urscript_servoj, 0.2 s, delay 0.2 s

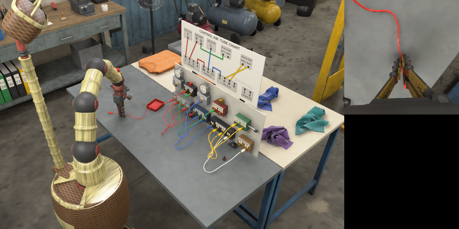R joints -32 29 32 74 -1 44 -70, 581 345 20, 0 -1 -100, -98 -22 0, 2. Torso joints 169. Base. Camera -584 -1046 1394, 61 50 -61, 62 -78 -2
servoj([-0.5618, 0.5090, 0.5556, 1.2995, -0.0092, 0.7727, -1.2214])
rq_move(252)
set_torso([0.169])
set_base([0.000, 0.000, 0.0000])

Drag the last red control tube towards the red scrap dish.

rq_move(203)
